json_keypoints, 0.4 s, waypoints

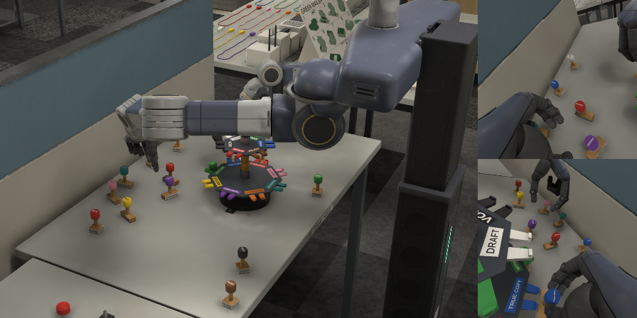R 481 -163 89, -11 17 -98, 86 51 -1, 17, tips 15 29 124, 24 61 126, 7 60 125, -10 42 56, -22 42 51. L 598 43 109, -14 -14 -98, -68 73 0, 41, tips 15 -19 124, 23 -74 125, 7 -75 126, -10 -40 66, -21 -39 60. Base. Camera -366 1414 1005, 41 -78 -47, -89 -46 1
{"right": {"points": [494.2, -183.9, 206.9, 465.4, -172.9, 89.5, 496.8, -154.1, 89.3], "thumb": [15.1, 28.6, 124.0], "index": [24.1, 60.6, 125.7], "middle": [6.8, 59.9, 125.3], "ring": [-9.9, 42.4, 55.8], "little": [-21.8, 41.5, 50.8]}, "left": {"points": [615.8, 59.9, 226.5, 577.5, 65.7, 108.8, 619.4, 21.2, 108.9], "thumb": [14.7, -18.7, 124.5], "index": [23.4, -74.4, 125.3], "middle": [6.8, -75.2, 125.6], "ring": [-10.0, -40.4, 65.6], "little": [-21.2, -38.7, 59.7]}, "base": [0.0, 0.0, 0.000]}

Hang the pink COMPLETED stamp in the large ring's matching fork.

{"right": {"points": [494.1, -184.3, 206.7, 471.6, -169.4, 89.3, 490.5, -158.1, 89.1], "thumb": [15.9, 40.6, 120.7], "index": [22.6, 53.0, 123.4], "middle": [6.0, 53.8, 122.7], "ring": [-10.4, 41.9, 56.4], "little": [-21.0, 40.7, 51.5]}, "left": {"points": [655.0, 118.8, 220.2, 617.5, 107.5, 102.7, 674.5, 85.1, 102.6], "thumb": [14.8, -18.2, 124.5], "index": [23.4, -74.3, 125.3], "middle": [6.7, -75.2, 125.6], "ring": [-10.0, -40.1, 65.5], "little": [-20.9, -38.8, 59.7]}, "base": [-0.2, -0.1, 0.000]}
